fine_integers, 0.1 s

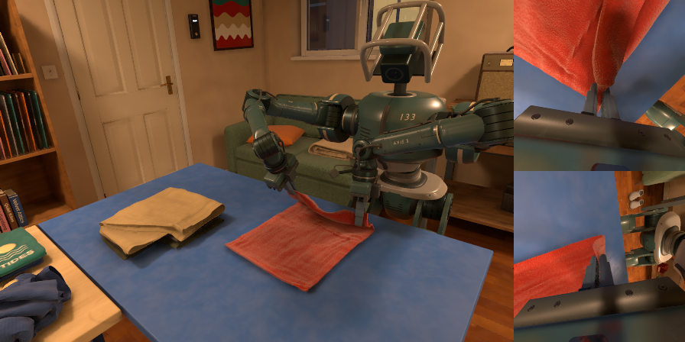R 392 -177 866, -54 2 -84, -84 3 54, 4. L 358 34 811, 18 4 -98, -96 -21 -18, 9. Base. Camera 1146 369 1311, -68 -63 -37, -66 75 -6
39192,-17680,86591,18731,-19325,-5635,379,35804,3405,81121,-23373,18718,-1696,854,0,0,0

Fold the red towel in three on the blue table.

39325,-17725,86542,18701,-19314,-5655,90,35880,3379,81220,-23374,18895,-1568,667,-3,0,0
